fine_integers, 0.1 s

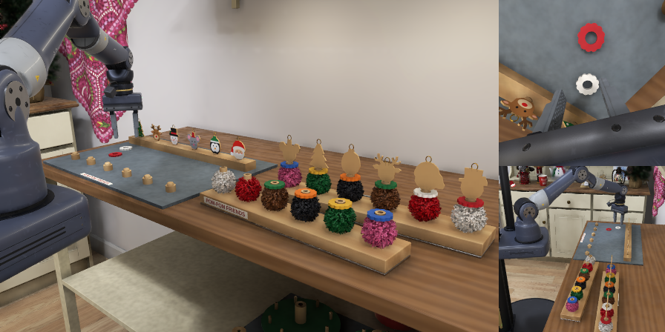R 648 240 59, -1 0 -100, -59 81 0, 49. Base. Camera -386 -686 348, 86 42 -29, 43 -90 -3
64835,24024,5937,9669,-29736,-4,4922,0,0,0

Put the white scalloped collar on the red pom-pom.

65416,25182,5344,9608,-29768,14,4922,-11,-11,0
